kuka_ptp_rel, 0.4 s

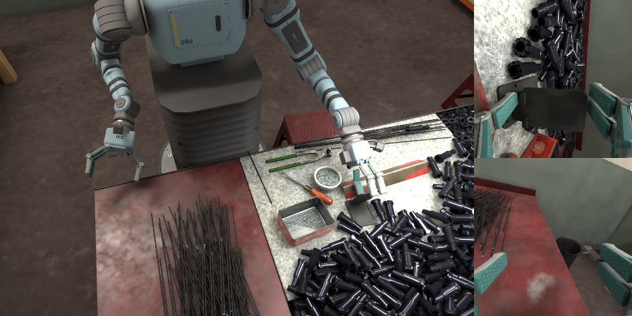R joints -45 17 132 -53 -33 -123, 301 -332 105, 90 -33 -29, -26 -93 24, 120. L joints 4 29 90 30 -29 -93, 532 368 73, 90 -1 -43, 43 -3 90, 98. Torso joints 117. Camera 948 -114 945, -59 14 -80, 26 97 -2

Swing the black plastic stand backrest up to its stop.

R: PTP_REL {A1 -0.03, A2 -0.05, A3 0.01, A4 -0.08, A5 0.01, A6 0.03}
L: PTP_REL {A1 -1.39, A2 1.24, A3 2.62, A4 -1.04, A5 -0.86, A6 2.62}
L: GRIP(100.9)
